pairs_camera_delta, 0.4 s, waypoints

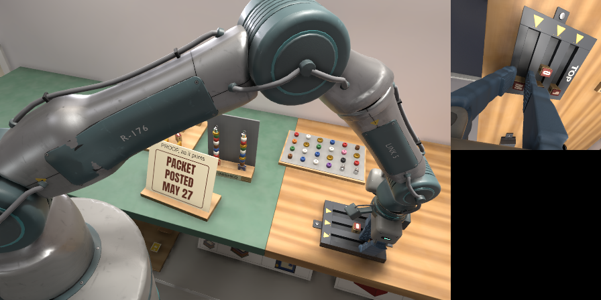R 339 213 762, 2 65 76, 30 -73 62, 19. Base. Camera 686, 2 -76 -65

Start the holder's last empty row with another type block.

position x=+5 y=+2 z=+5 rotation rx=-6.5 ry=-1.6 rz=+1.6 grip=-3 | base forward=+0 left=-1 turn_left=+0.0
